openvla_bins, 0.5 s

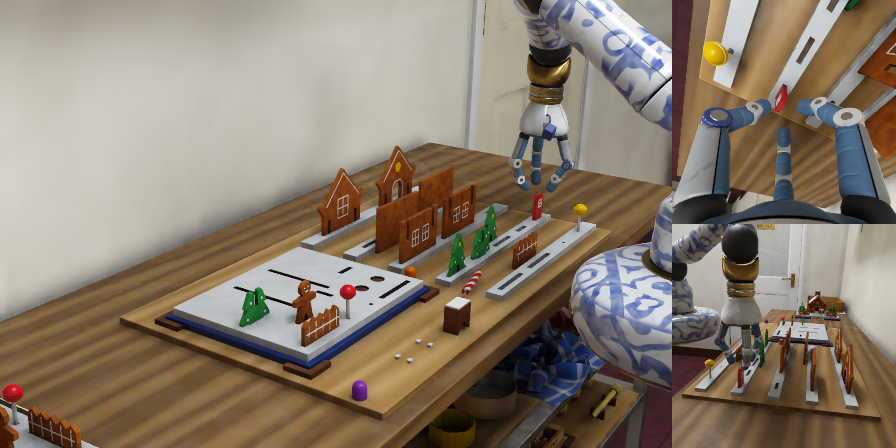R 368 -77 1762, -2 94 33, -81 -21 54, 35, tips 0 -26 147, 22 13 146, -22 13 146. Camera 1397, 1 -94 -34

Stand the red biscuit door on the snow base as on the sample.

128 152 135 129 127 126 18 128 136 128 118 122 128 138 123 128
